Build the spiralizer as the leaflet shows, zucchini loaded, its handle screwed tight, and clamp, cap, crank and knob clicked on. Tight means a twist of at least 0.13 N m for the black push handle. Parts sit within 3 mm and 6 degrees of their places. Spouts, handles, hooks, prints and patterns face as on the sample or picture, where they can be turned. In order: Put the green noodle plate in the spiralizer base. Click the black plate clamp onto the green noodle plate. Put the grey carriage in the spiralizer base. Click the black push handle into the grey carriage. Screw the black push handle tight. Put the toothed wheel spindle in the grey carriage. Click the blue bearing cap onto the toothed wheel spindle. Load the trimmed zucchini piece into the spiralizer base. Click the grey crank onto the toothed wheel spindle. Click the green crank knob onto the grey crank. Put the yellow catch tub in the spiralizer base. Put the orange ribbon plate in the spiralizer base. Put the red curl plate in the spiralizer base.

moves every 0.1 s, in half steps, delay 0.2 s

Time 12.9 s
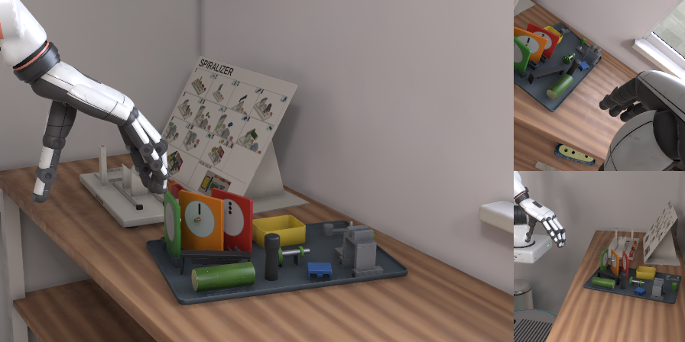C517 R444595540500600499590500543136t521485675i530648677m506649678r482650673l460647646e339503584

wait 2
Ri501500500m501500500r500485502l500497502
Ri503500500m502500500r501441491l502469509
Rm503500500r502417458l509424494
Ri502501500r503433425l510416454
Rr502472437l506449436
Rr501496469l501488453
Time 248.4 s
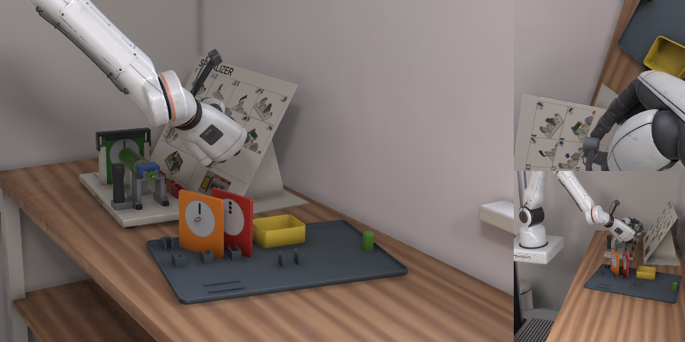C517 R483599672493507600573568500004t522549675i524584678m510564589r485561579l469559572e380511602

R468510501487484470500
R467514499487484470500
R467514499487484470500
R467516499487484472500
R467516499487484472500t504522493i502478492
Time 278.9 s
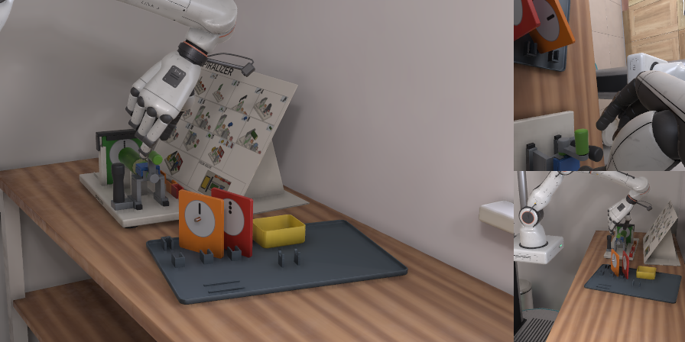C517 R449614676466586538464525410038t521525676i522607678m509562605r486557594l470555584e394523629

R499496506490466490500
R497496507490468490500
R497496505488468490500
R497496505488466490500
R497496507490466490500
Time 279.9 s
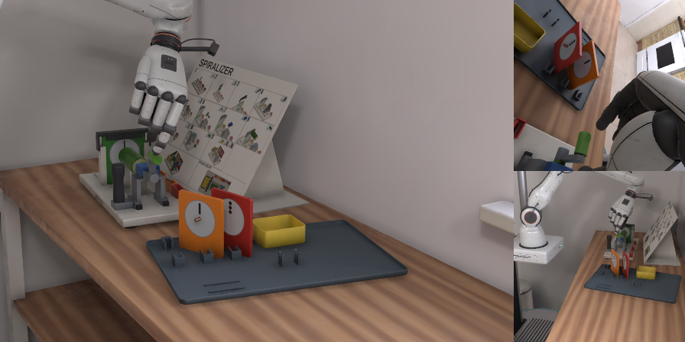C517 R449613678473596496531505405038t521525676i522607678m509562605r486557594l470555584e384522638

R496500501495482493500
hold
hold
hold
hold
R497498496
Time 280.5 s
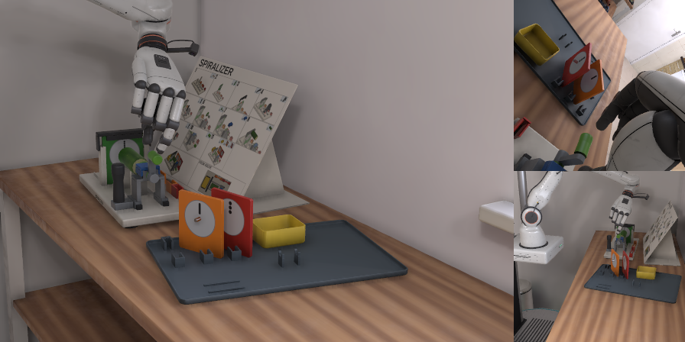C517 R449613679479597487544498410038t521525676i522607678m509562605r486557594l470555584e381521639

hold
R497498496
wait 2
R499514496
R499528496t500504500i500498500
R497532496t500506500i500496500
R499526496
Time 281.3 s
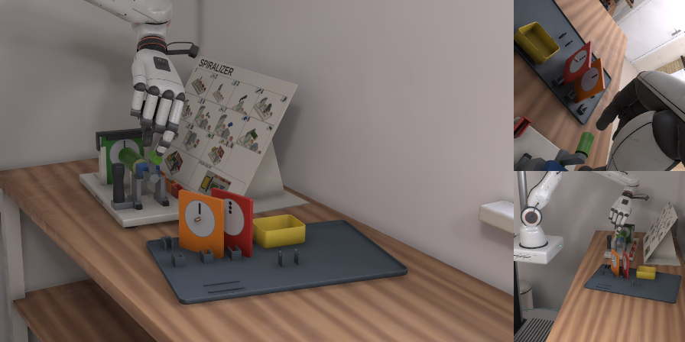C517 R449617678478597487544498410037t521526676i522607678m509562605r486557594l470555584e381521639

R499514496t500505500i500496500
Rt500504500i500496500
Rt500504500
Rt500504500i499496500
Rt500504500i499496500
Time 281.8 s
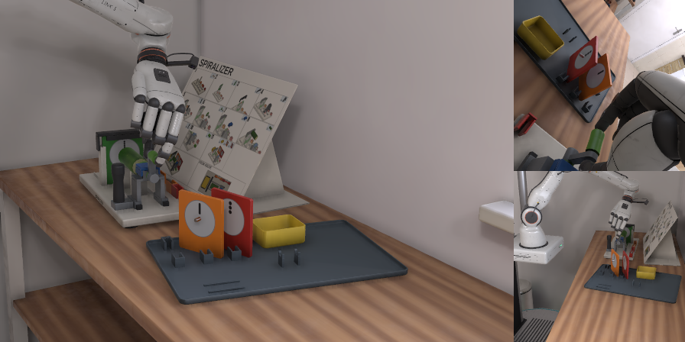C517 R449621678479597487544498410026t521534677i522601678m509562605r486557594l470555584e382522640

Rt500499500i500501500
Rt501508498i502492498m500500499r500500498l501500499
Rt502522494i503478494m500500496r500500496l501501496
Rt503535489i504466489m500500495r500500496
Rt503537487i504464488m500500495r500500496l501501496
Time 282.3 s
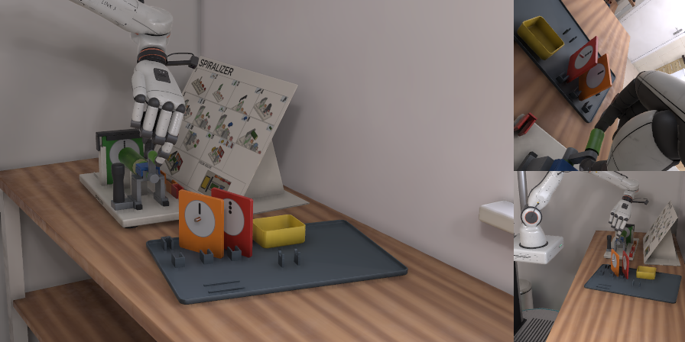C517 R449621678479597487544498410022t522537676i522598677m509562603r486557592l470556583e382522640

Rt503537487i505465488m500500496r500500496l501501497
Ri506465488m500500496r500500496l501501497
Rm500500496r500501496l500501497
Rm500500496r500501496l500500497
Rm500500496r500501496l500501497
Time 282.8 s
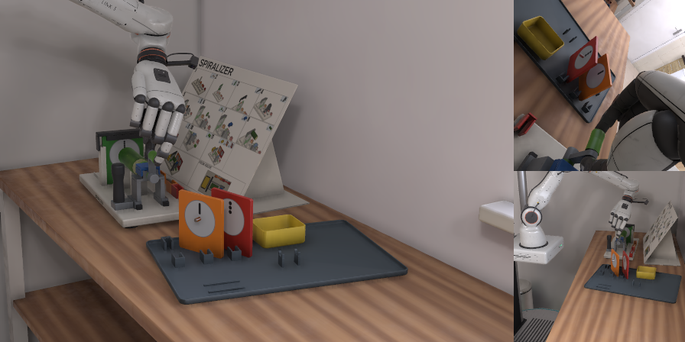C517 R449621678479597487544498410020t522538676i521597677m509562596r486557586l470558577e382522640

Ri506464488m500500496r499501496l500501497
Rm500501497r499501497
R504498501t502532490i505469490m500501497r499502498l500501498
R518502509t501524493i504476493m500502498r500502498
R529508515t501518496i503482496l500501499
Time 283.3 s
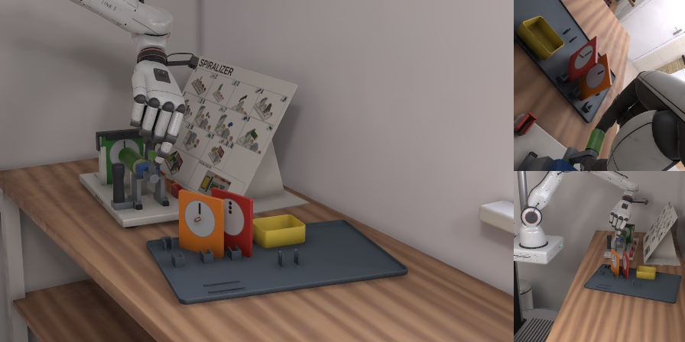C517 R449621679479597487544498410020t521538676i521597677m509563590r486559580l469559573e382522640

R534516519t502513497i503486497r500502499
R531526517t503511498i502488498
R527534514t503510498i502490498
R520538509t502509498i501491498
R513540504502500500500t501508499i501492499
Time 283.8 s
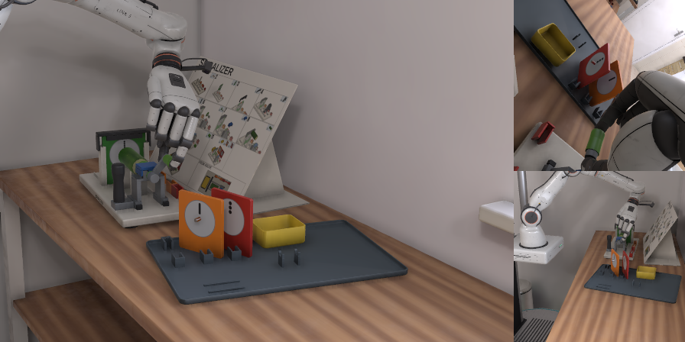C517 R458626683478597487544498410022t521537676i522598678m509564589r486561579l469560572e389529646

R506542501t501507499
R498538498i501493499
R495528495t500504499i500496499l500499500
R495514495t500501500i500499500r501500500l499500500
Rt500499500i500501500
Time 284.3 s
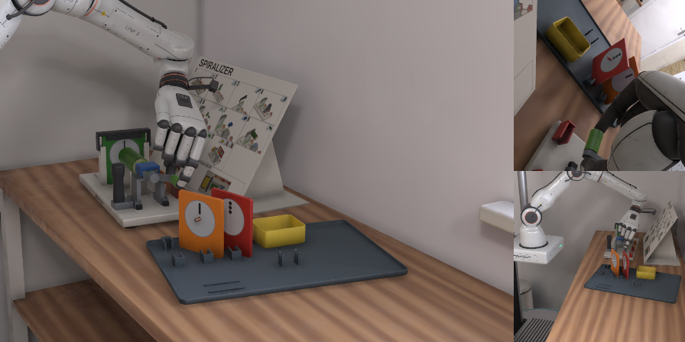C517 R459636684478597487544498410023t521537676i522598678m509564589r486561579l469560572e391533649

Rt500499500i500502500
Rt500498500i500502500r499500500l501500500
Rt500497500i500502500
Rt500496500i500503500
Ri500501500
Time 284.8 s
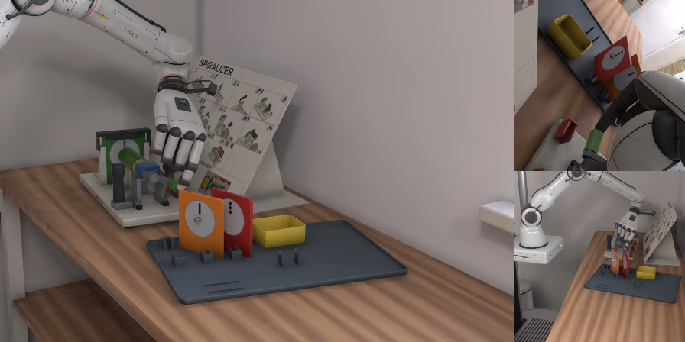C517 R459637684478597487544498410027t521535676i521601678m509564589r486561579l468560572e391533649

hold
hold
hold
hold
R500478498
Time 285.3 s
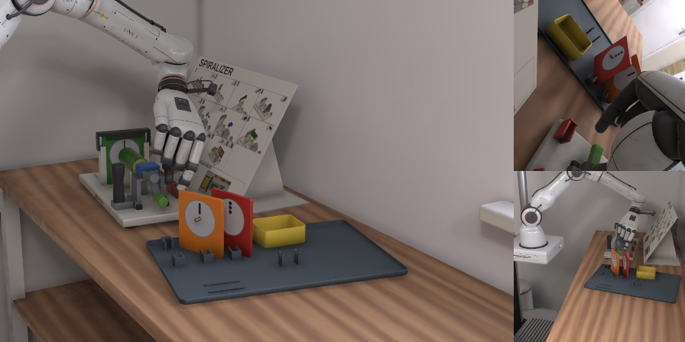C517 R459637684478597487544498410030t521532676i521602678m509564589r486561579l468560572e391533649

R497456496
R491438493t500498500m500499503r500499502l501499502
R482434489i500501500m500499508r500498506l502497506
R470446481m500498510r500498505l501498504
R461466474t500499500m500499510r500498509l501498507
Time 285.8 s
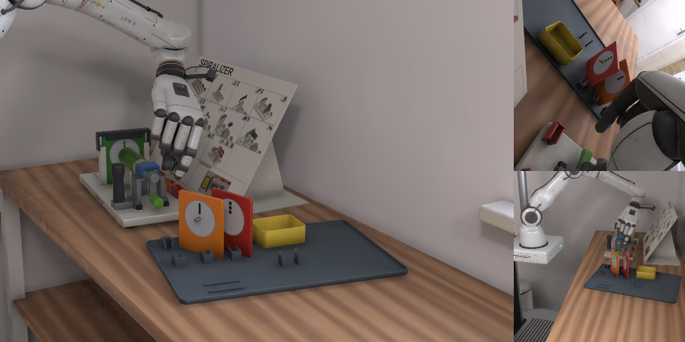C517 R457625683479597488544498410031t521530676i521602678m509563592r486560582l469558574e388528645

R461482474m499499508l500500505
R468492479r500499507l500500504
R484498489m500500503r500500503l500500502
R495498495r500499502l501500502
Rl501500502
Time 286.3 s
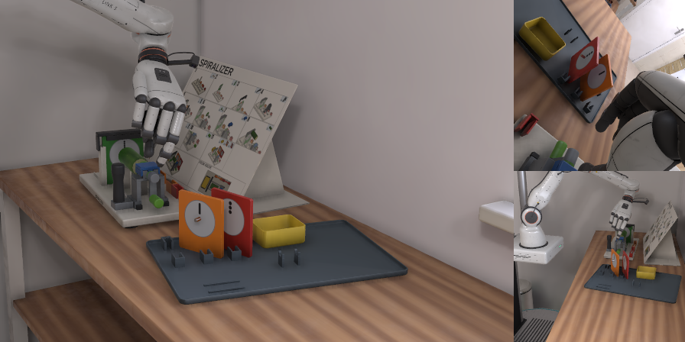C517 R449621678479597488544499410032t521529676i522604678m509561604r486558592l469557582e382522640

Rl501499501
R498496498500498500500r500500501l500499501
R495482505502490500500
R490466512504480499500
R487466518506472499500l501500501
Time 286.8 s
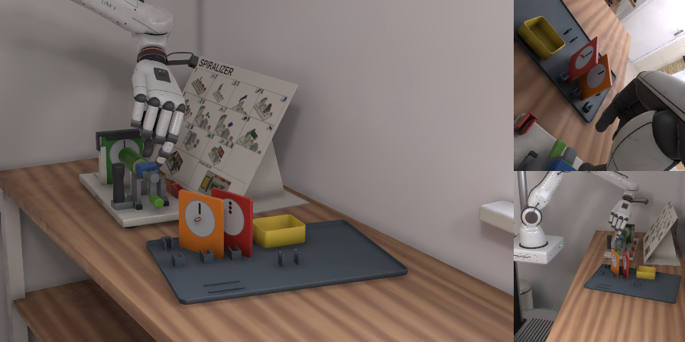C517 R448619679479597487547499412032t521529676i522604678m509562605r486557594l469556584e381521639

R486476523506466497500
R484484525508464497500
R484486523508464499500
R484490523508464499500
R484492525508464499500
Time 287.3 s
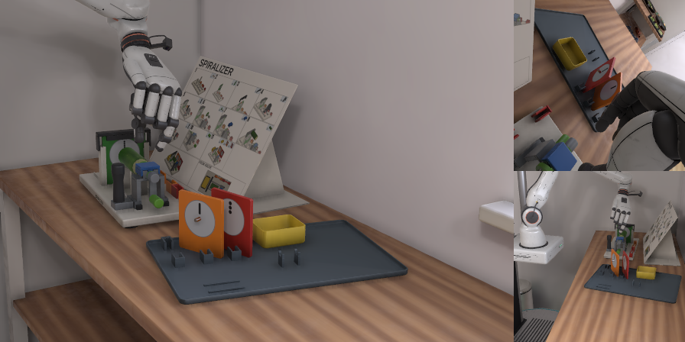C517 R445613686484598486572502431032t521529676i522604678m509562605r486557594l470556585e372515634

R484494523508466499500
R484496523508464497500
R484498523510464496500
R484498523510464498500
R486498523508464499500
